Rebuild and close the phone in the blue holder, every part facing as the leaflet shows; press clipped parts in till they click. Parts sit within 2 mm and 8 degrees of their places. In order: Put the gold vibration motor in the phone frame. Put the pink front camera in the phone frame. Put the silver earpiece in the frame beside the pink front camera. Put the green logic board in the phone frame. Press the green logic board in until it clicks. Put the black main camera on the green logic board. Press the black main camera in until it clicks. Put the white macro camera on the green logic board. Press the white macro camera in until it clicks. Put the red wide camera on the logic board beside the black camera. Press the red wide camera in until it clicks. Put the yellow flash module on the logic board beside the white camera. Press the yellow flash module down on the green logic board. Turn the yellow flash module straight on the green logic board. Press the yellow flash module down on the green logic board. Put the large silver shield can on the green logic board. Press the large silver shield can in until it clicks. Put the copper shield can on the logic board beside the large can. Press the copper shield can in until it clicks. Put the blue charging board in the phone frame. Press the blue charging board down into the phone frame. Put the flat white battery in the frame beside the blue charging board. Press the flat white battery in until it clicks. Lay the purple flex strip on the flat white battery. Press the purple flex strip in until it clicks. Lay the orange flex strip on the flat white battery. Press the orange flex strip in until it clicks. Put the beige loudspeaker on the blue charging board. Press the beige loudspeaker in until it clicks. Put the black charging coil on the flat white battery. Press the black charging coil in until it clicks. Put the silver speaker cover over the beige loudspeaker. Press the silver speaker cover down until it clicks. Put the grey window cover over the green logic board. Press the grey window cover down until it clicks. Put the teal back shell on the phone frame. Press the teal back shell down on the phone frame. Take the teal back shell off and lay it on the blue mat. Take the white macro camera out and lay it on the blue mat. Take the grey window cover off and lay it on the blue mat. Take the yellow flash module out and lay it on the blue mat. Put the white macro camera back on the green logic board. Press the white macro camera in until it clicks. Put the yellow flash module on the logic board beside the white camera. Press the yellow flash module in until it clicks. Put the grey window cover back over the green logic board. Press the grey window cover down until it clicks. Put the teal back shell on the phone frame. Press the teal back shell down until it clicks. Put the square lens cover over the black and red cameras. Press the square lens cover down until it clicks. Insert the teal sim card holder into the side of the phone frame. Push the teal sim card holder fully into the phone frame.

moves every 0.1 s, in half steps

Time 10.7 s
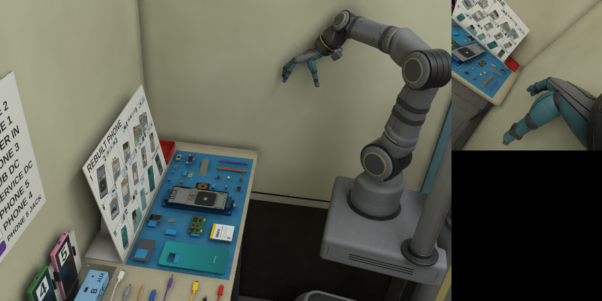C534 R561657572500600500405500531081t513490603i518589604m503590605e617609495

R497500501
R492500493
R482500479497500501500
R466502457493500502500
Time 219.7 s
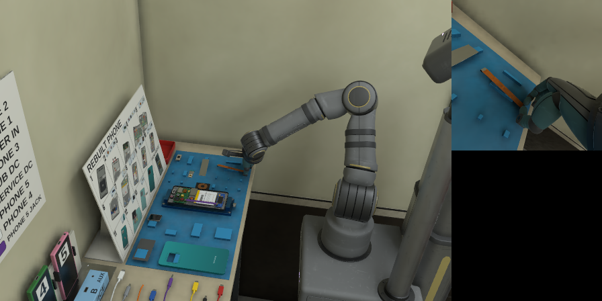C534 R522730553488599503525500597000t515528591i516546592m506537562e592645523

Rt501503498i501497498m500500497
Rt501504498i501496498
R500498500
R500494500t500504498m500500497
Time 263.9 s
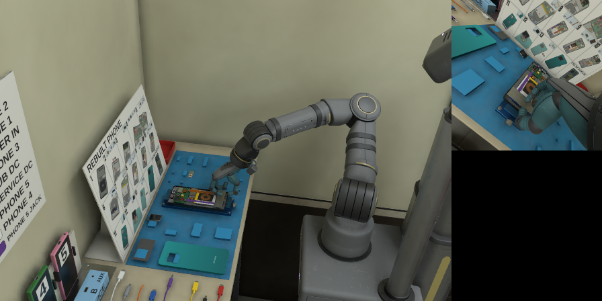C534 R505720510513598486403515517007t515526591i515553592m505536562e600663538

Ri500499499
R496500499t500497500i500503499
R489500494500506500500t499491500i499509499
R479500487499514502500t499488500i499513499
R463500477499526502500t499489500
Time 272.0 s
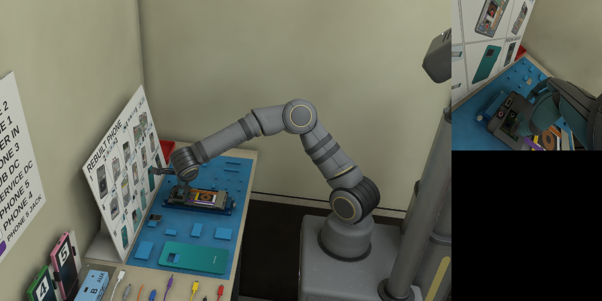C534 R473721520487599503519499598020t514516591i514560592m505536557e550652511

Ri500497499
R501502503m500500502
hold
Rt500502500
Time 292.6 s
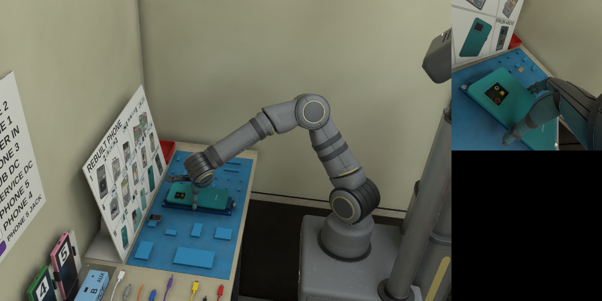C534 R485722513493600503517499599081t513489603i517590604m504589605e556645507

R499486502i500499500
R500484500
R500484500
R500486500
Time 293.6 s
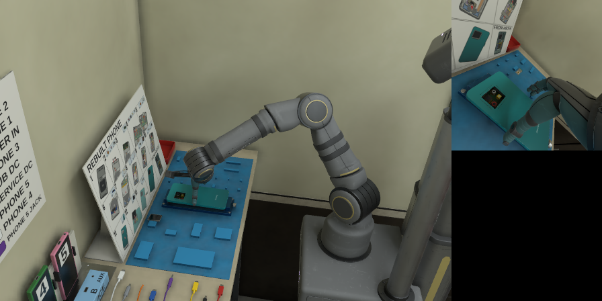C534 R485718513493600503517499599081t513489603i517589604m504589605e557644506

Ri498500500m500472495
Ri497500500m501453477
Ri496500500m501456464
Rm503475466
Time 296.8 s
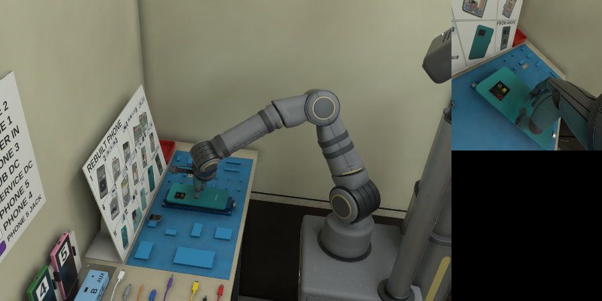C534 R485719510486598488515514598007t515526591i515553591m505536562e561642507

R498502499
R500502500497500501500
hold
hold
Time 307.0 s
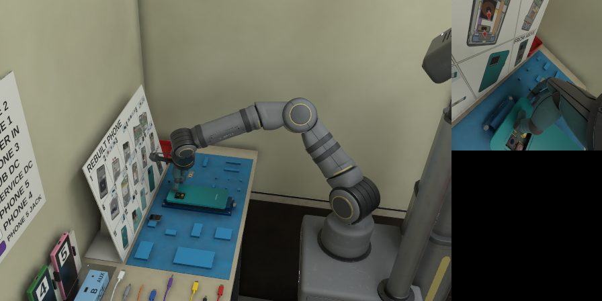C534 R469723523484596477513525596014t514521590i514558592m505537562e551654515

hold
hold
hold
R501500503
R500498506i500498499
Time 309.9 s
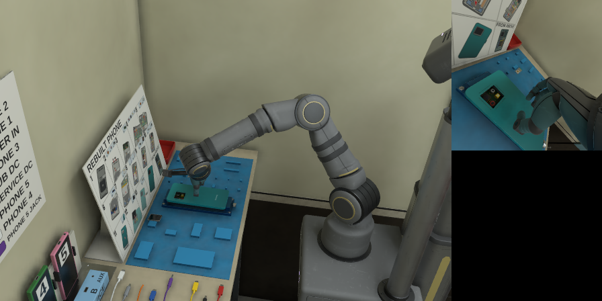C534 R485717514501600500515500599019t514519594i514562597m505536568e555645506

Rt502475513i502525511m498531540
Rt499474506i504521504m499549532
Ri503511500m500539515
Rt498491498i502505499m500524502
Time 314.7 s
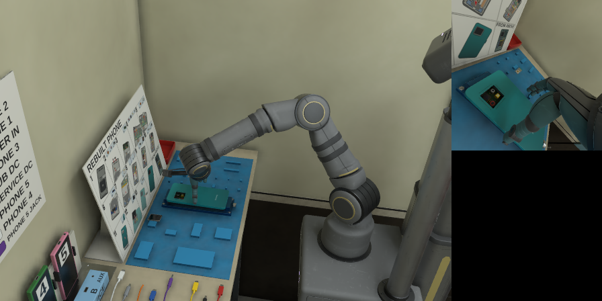C534 R485717514501600500515500599081t513489603i517589604m503590605e555645506

R500508500502502501500
R498518499
R498522499502502501500
R497518501
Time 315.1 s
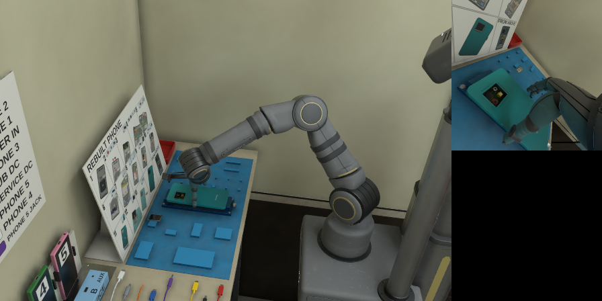C534 R485720513500600501516499599081t513489603i517589604m503590605e554646506

R499512502
R500508500
hold
R500502500
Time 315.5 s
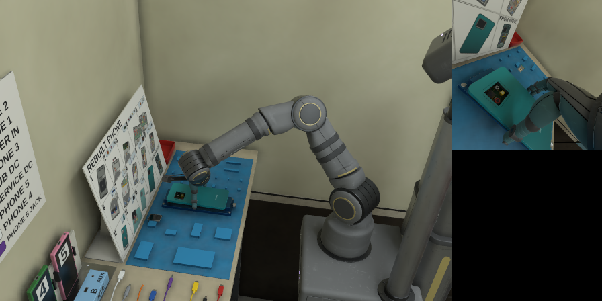C534 R485721513500600501516499599081t513489603i517589604m503590605e554646506

hold
Rt500507501i500494501m500494500
hold
Rm500494500
Rt500506501i500496501m500500501
Rt500510502i500493502m500499501
Rt499508502i500494502
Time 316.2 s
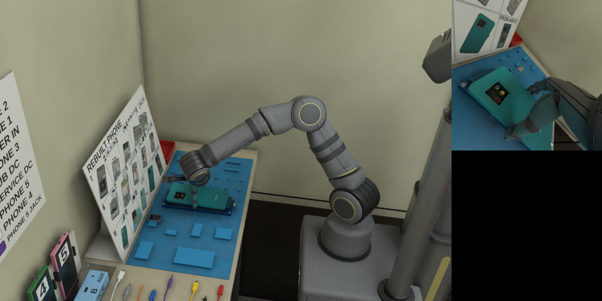C534 R485721513500600501516499599080t513493604i518586605m503586606e554646506

R499498502t499510502i500493502m500497500
R499496502
R499492502t500511502
R502488501
R500482494t501511502
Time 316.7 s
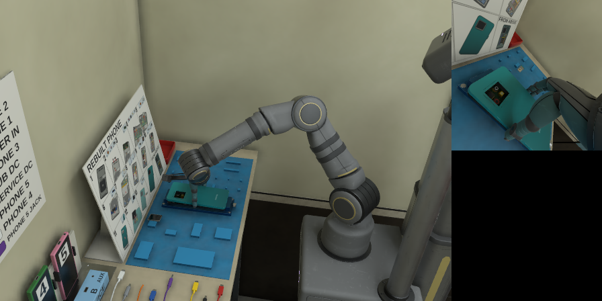C534 R485720513500600501516499599080t513494604i518585605m503586605e554646506

R501478479i500492502
R498474453
R500476424499500502500
R499484399e481502475
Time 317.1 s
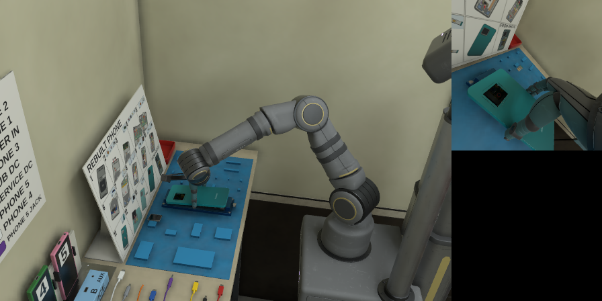C534 R485716506500600501516499599080t513494604i518586605m503586605e554645503

R500490384501500504500e473506472
R501498380
R500504378501500504500
R501512380
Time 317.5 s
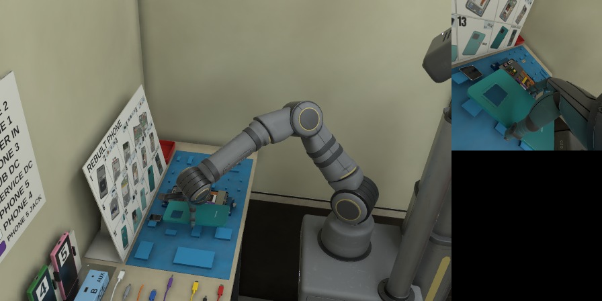C534 R485715485497600502517499599080t513494604i518585605m503586605e548647497

R501520382499500504500
R501528393
R501536408
R501536433499500502500
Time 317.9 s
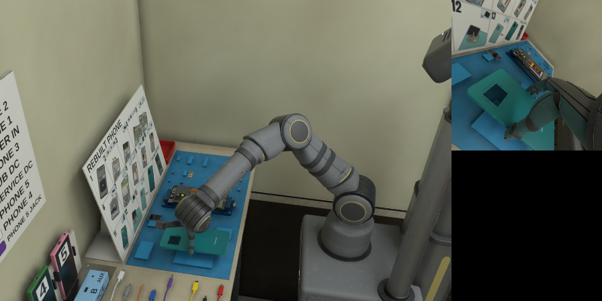C534 R485720465496600502517499599080t513494604i518585605m503586605e541652489

R500532462
R501522485
R499514496
R501508498
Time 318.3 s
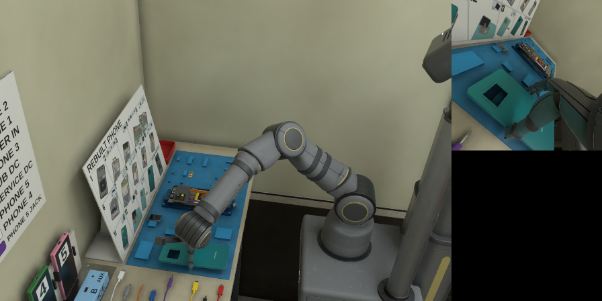C534 R485725460495600502517499599080t513494604i518585605m503586605e538655486

hold
R500502500
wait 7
R501498503
hold
hold
hold
R499502502502500501500
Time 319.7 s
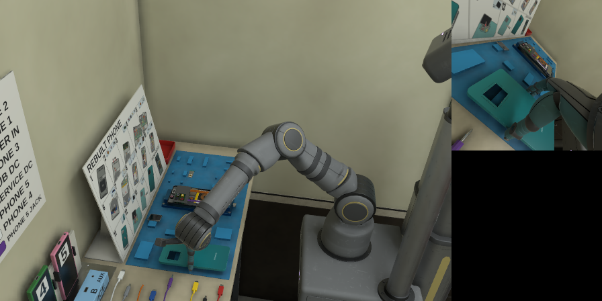C534 R485725460495600501517499599080t513494604i518585605m503586605e538655486

R499506502505500504500t501510502i499492502
R498510499507500504500
R498510499507500504500
R500508500
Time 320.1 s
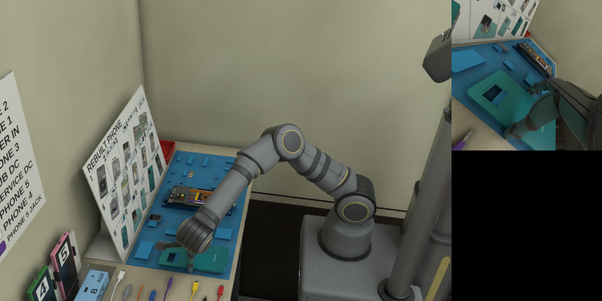C534 R485727460493600505517496599080t513494604i517585605m503586605e537656485

Rt500507501i499494501
R500502500t500502500i500498500m500499500
Rt500499500i500501500m500501500
R499500502t500499500i500502500m500502500
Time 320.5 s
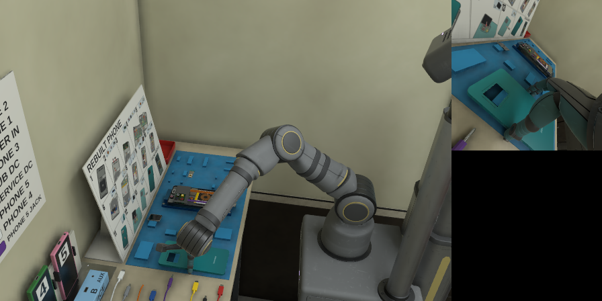C534 R485727459492600506517496599081t513492604i517586605m503586605e537656485

Rt500499500i500502500m500503500
Rt500498500
Rm500502500
Rt500498500
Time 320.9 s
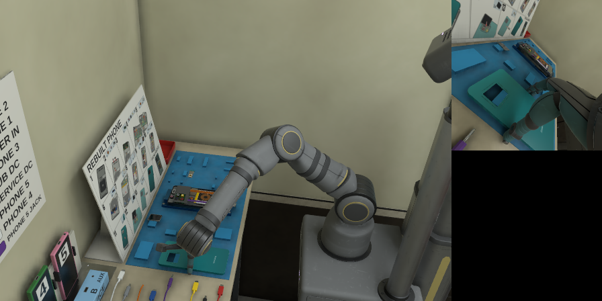C534 R485727460492600506517496599081t513490604i517588605m503589605e537656485

Ri500501500
R500496500
R500492500
R499484502
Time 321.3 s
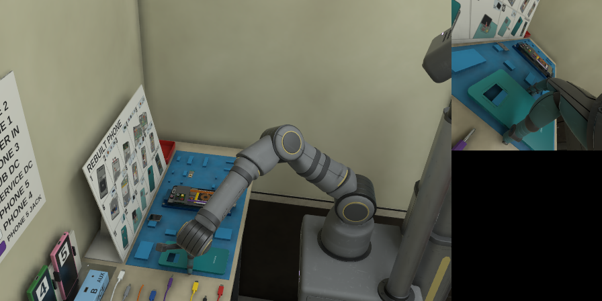C534 R485727459492600506517496599081t513489603i517588605m503590605e537656485

R499480502i501501500
R501476503
R501478503
R501484503
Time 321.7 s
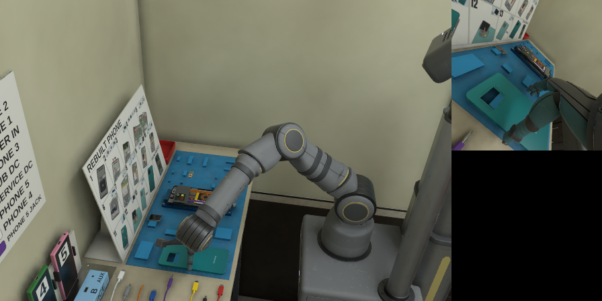C534 R485723459492600506517496599081t513489603i518589604m503590605e538654485

hold
hold
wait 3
Ri499500500m500498500
Ri498500500m500483498
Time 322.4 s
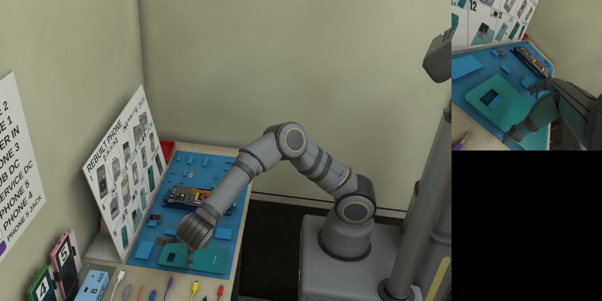C534 R485722460492600506517496599081t513489603i518589604m503589605e538654485

Ri496500500m501460486
Ri496500499m502452466
Ri497500500m502465461
Rm501485471
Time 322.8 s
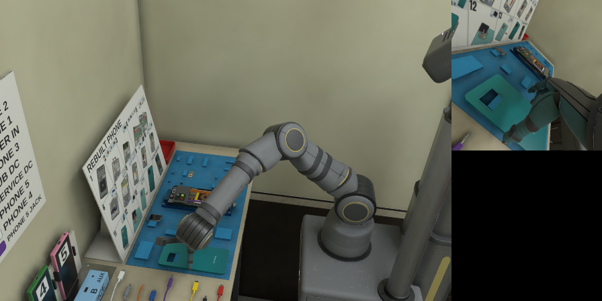C534 R485722460492600506517496599062t513489603i513589604m505538571e538654485

hold
Rm500499495
Rt499504501i499499500
R498494506500496500500t499510499i499494501
R498484514500490500500t500514495i500489497
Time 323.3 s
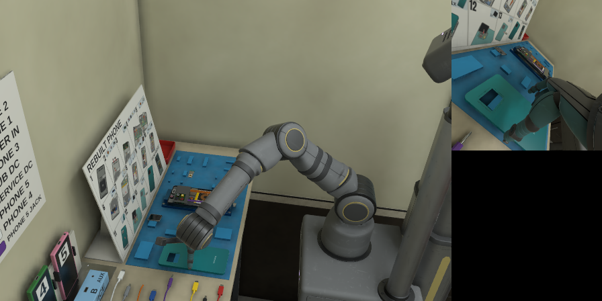C534 R485722460492600506516496599056t513493604i513587604m505536562e539654485

R495478528499480502500t500515488i500485489
R494478538499470502500t500511488i500487487
R491482546497462501500t500504497i500496498
R490486551498458499500t500500498i500501499
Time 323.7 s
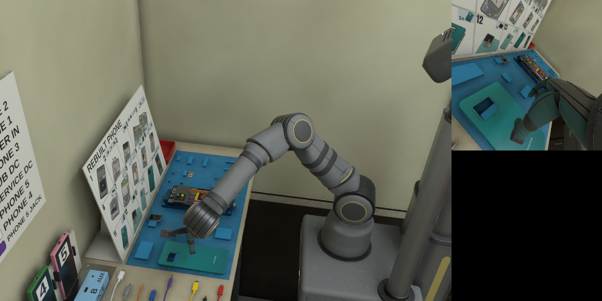C534 R484719465491599504500496600033t513509593i513571594m505536562e544649489

R489488553497458501500t500501498i500501499
R489490553497458501500t500502498i500496496m500500499
R490492551497458501500t500505500i500494498m500500497e550474535
R490494551497458501500t500500499i500498497m500500501
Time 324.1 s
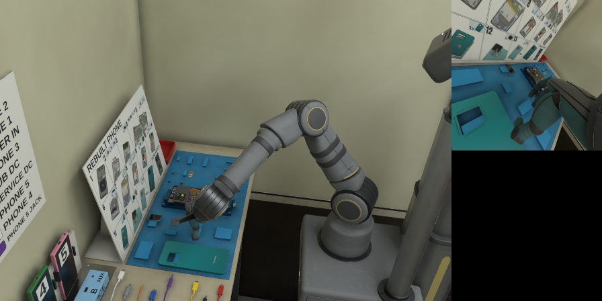C534 R482717474490599500474497596030t513510592i513569593m505536561e553643495

R490496551497458501500t500500499i501500500m500500501
R490496551497458501500t500497499i500503499
R490496551498458499500t500500499i500501499
R489496553498458499500
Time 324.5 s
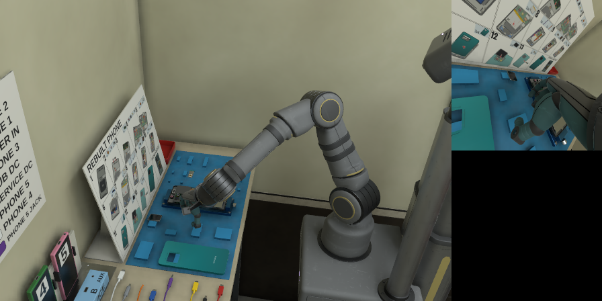C534 R480717482490599497452498588031t513509592i513569592m505536562e562639500

R489498553497458501500
R489500553497458501500
R489500553497458501500
R487500553498458499500
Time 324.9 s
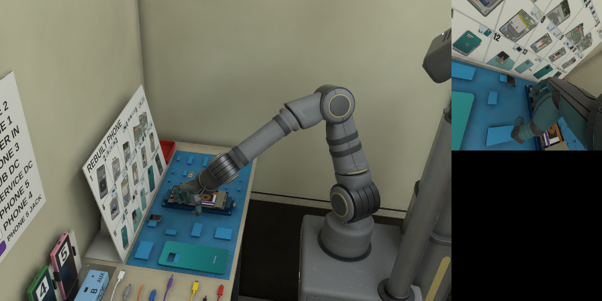C534 R478717493492599493428499570030t513510591i513569591m505536562e569638504

R488502551498458499500
R490502551498458499500
R490504551498458499500
R489504553498460499500
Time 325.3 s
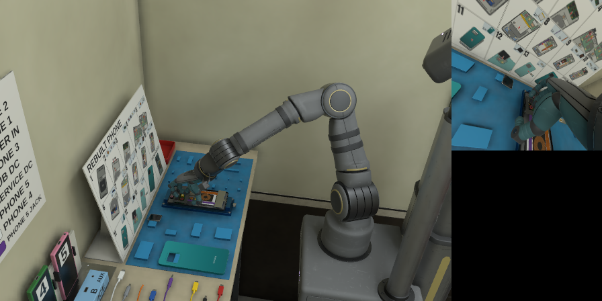C534 R476717501495599490413501549030t513510591i513569591m505536562e573641513

R487506553497460501500
R488508551497458501500
R489512547498462499500
R491514541498466499500
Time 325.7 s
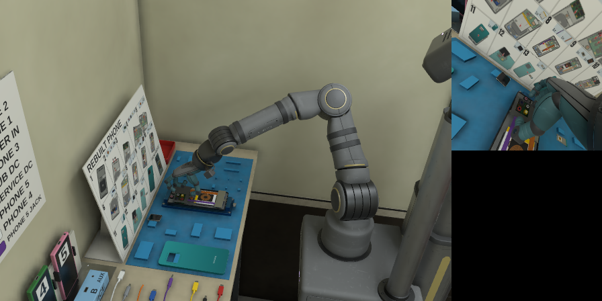C534 R474718510498599488403501526030t513510591i513569591m505536562e575650527

R494514532500474500500
R496512520500482500500
R498510512
R498506506500496500500
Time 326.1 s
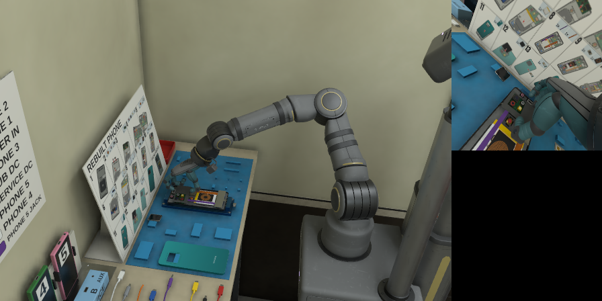C534 R473721515500599487401502513030t513510591i513569591m505536562e575657534

R499504504
hold
hold
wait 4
R498506499502498501500
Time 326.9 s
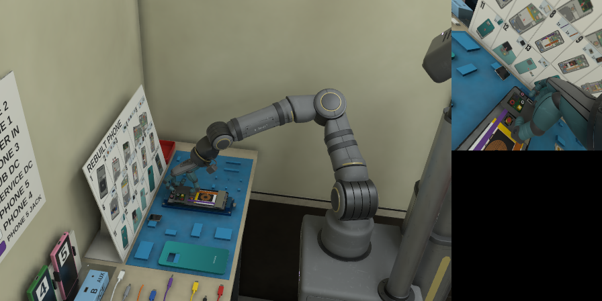C534 R473721515500599487401501512030t513510591i513569591m505536562e575658534

R497512497
R497514497502498501500
R499510497
R500506500
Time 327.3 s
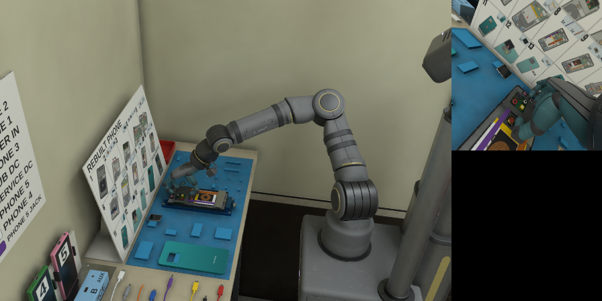C534 R473723515500599488401501511030t513510591i513569591m505536562e574658534

R500504500
hold
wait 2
Rt501506499i501495500
Ri501490501
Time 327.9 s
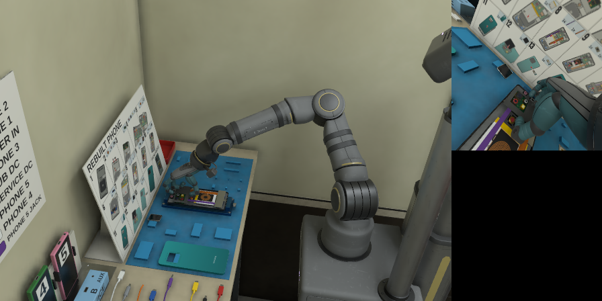C534 R473724515500599488401501511029t513511591i513568591m505536562e574658534

Rt501505500i501495501
Rt500499500i501495500
Rt500502500i500497499
Rt500503499i500496498m500500499
Rt500504499m500500498
Ri501496499
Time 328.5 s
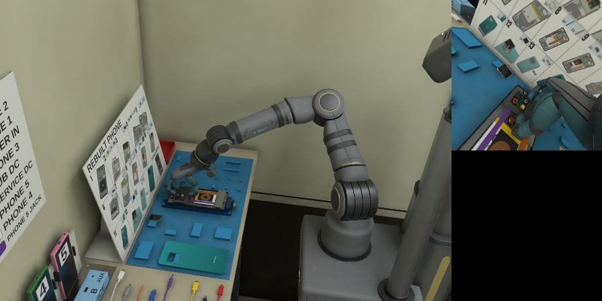C534 R473724515500599488401501511023t513514591i514563591m505536561e574658534

R500500500500502500500t500504499m500500498
R499500502500508500500t500505499i501494499m500500498
R500500500500514500500t500504499i500495499
R500500500500516500500
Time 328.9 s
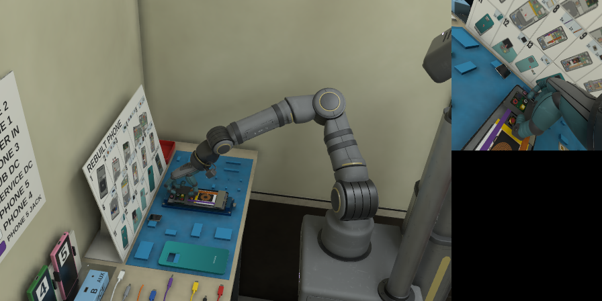C534 R473724515499599488401501516023t512514591i514563591m505537559e574657533

R499500502500516500500
R499502502500514500500
R499502502501512498500t502505499i500493498m500500499
hold
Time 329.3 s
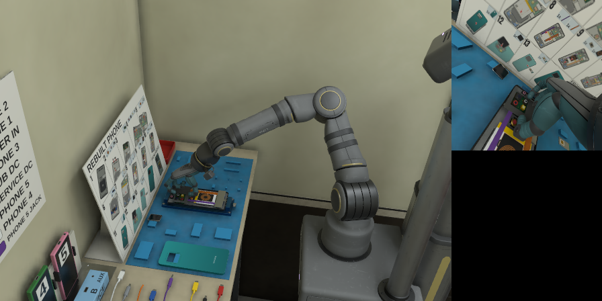C534 R473724514498599489403501523023t511514591i514563591m505537558e573654530

Rt503507499i501492498
hold
Rt503508498i501491497m500500499
hold
R499502502500498500500t503510498i500490497m500500498
R499502502500490500500
R499500502500484500500t503511497i501489496
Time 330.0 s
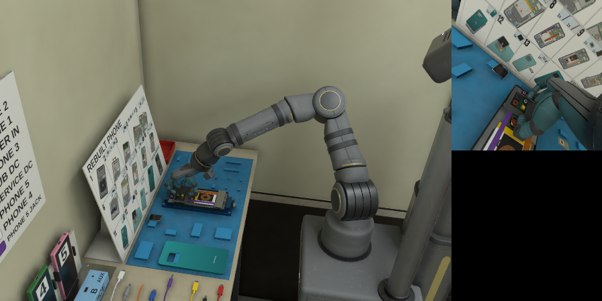C534 R473724514499599489402501522023t511514591i514563591m505537556e573654530

R499498502500482500500
R499496502500486500500t502512497i502487496m500501499
Rt502513496i502486495
R498492499
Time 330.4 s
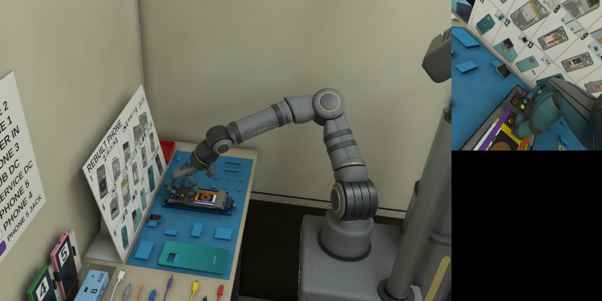C534 R473724515500599489401501513023t514514591i514562592m505537555e574657533

R500490500t501516495i502485494m500500499
R500488500
Rt501518494i503483493m500500499
hold
hold
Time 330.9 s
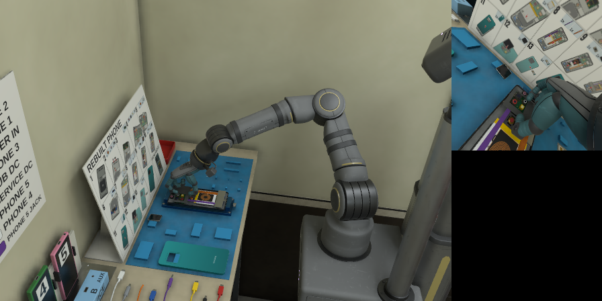C534 R473723515500599488401502513020t514515592i515557591m505537554e574657533

Rt501500500i498508504m500499508
R498502499t500492502i498512505
R500496500t499487504i497515505
R500490500t498489501i498512501
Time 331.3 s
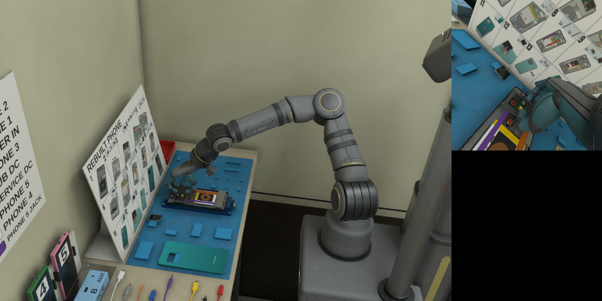C534 R472722515500599489401501513014t515521590i514558591m505536561e574657533

R500484500502498501500t499492501
R500484500506494500500
R500486500511492499500i500501500
R501486498513492500500
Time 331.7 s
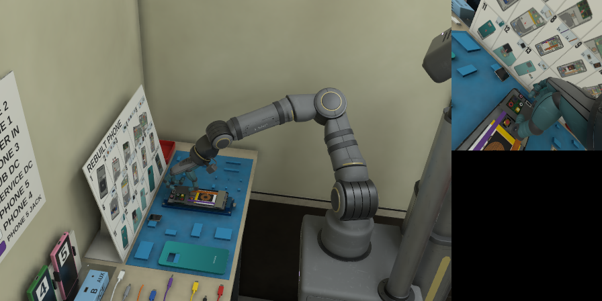C534 R473719515500600492401501510025t513514591i513566591m505536562e574656533

R501486498513492500500
R501486498513492500500
R501490498509492499500
hold
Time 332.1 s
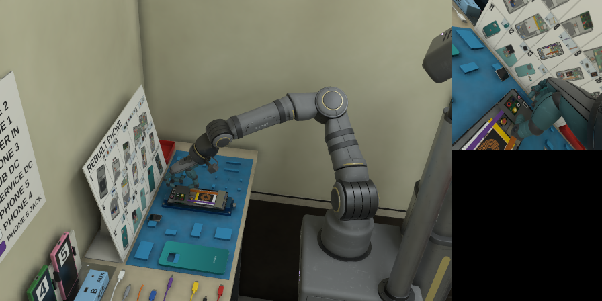C534 R473717515500600499400500506025t514513591i513566591m505536562e574655531

R500498500503498499500
hold
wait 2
Rt500499501i500501502
Rt500496506i499506508
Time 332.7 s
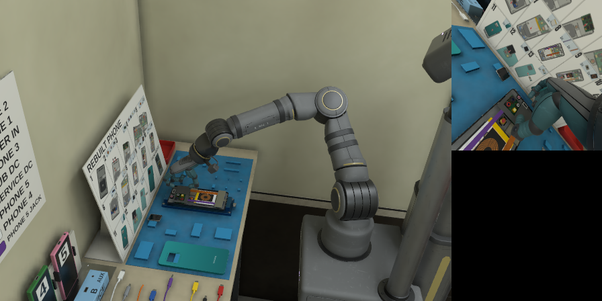C534 R473717515501600501400501505025t514513591i513566592m505536562e574655531

Rt501488512i499514512
Rt501481512i499518510
Rt500481507i501514505
Rt499487501i501509500
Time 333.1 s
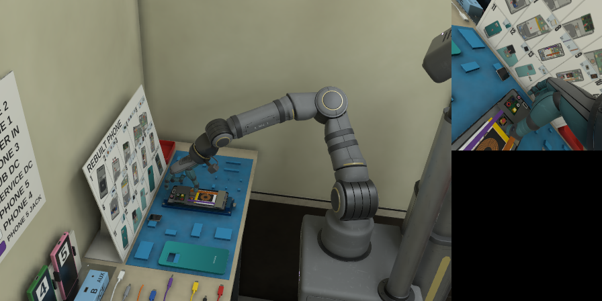C534 R473717515501600500400501505053t514496604i512585604m505536562e574655531

Rt498494499
hold
Ri500501500
hold
Rt500503501i500490502
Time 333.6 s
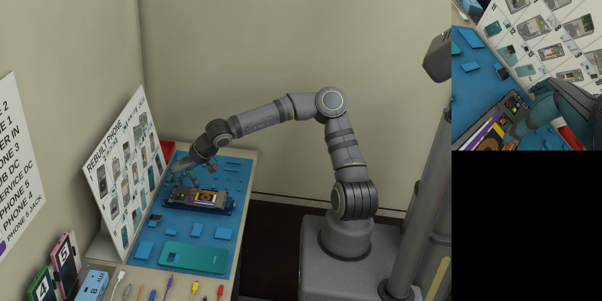C534 R473717515501600500400501505061t512490603i513589604m505536562e574655531

Rt500508501i500484502
Rt500511501i500484501
Rt500512500i500489500
Rt500511500i500496500
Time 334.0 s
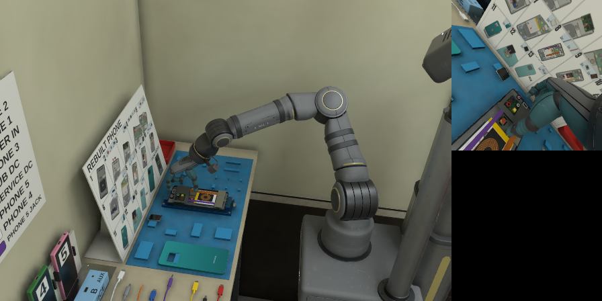C534 R473717515501600500400501505042t513500605i513572605m505536562e574655531

Rt500505500i500494500
Rt501521499i502478497m500500498
Rt500504500i500499500m500500501
R500502500t501515498i501490498m500500499
